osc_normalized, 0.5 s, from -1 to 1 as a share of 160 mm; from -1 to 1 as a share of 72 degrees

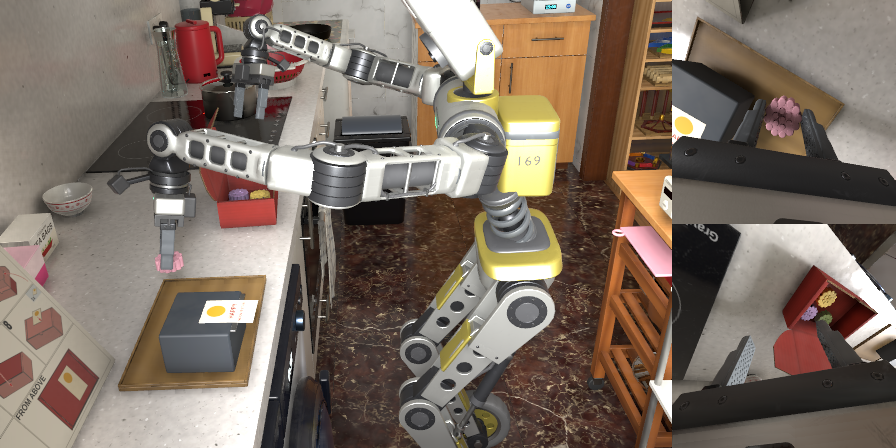R 566 -225 174, 13 38 -92, -79 59 13, 76. L 589 374 116, 14 21 -97, 37 -92 -14, 44. Base. Camera 174 1309 684, 11 -88 -47, -99 -10 -5

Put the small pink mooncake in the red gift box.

[0.000, 0.000, 0.000, 0.000, 0.000, 0.000, -0.38, -0.251, -0.714, 0.013, -0.002, 0.003, -0.089, 0.29, 0.000, 0.000, 0.000]
